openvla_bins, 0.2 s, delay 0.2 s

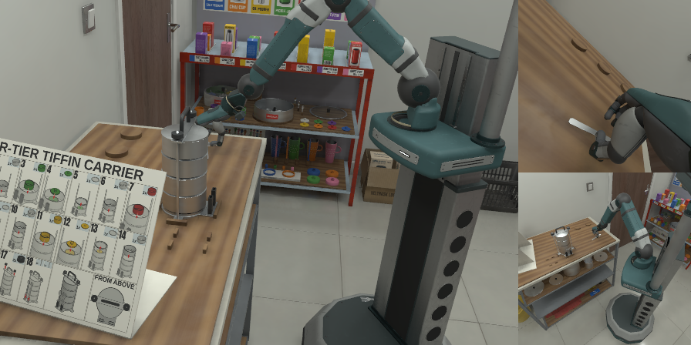R -165 -83 1681, -13 88 45, -98 -18 7, 14, tips 18 26 106, 17 67 108, 6 43 74. Base. Camera 1620, 6 -89 -45

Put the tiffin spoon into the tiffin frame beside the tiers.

127 133 132 128 128 129 37 128 128 128 128 128 128 128 128 128 128 128 128
